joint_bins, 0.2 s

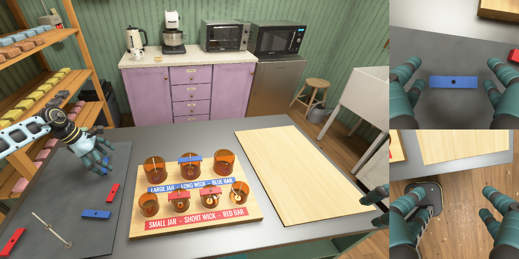R joints 80 118 -51 140 -69 94 -62, 283 -381 233, 20 -1 -98, -4 -100 0, 76, tips 19 -46 131, 19 46 131, -19 46 131, -19 -47 131. L joints 85 47 -97 55 -61 71 -165, 601 306 48, 10 -43 -90, -97 -24 0, 89, tips 19 53 131, 19 -53 131, -19 -53 131, -19 53 131. Torso joints 715. Base. Camera 139 -4 547, 78 -3 -62, -4 -100 0

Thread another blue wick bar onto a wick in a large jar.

128 128 128 128 128 128 128 175 128 128 128 128 128 128 128 128 128 128 128 128 124 126 128 125 128 126 126 204 128 128 128 128 128 128 128 128 128 128 128 128 128 128 128 128
